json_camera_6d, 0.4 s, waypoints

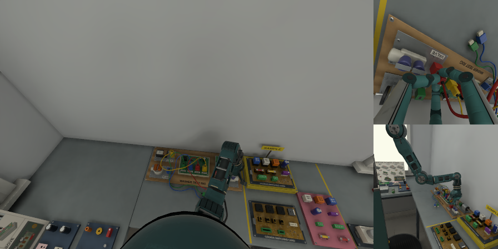R 188 264 820, -27 61 74, -95 -27 -13, 6, tips 0 1 143, 14 8 151, -14 8 151. Base. Camera 845, 0 -67 -74
{"arm": {"position": [0.188, 0.264, 0.820], "rotation": [-0.119, 0.744, -0.657, -0.954, -0.269, -0.131], "gripper": 0.006, "thumb": [0.000, 0.001, 0.143], "index": [0.014, 0.008, 0.151], "middle": [-0.014, 0.008, 0.151]}, "base": [0.000, 0.000, 0.000]}

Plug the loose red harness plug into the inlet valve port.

{"arm": {"position": [0.187, 0.273, 0.826], "rotation": [-0.119, 0.742, -0.660, -0.955, -0.268, -0.129], "gripper": 0.011, "thumb": [0.000, 0.004, 0.141], "index": [-0.016, -0.009, 0.128], "middle": [0.016, -0.009, 0.129]}, "base": [0.000, 0.000, 0.000]}
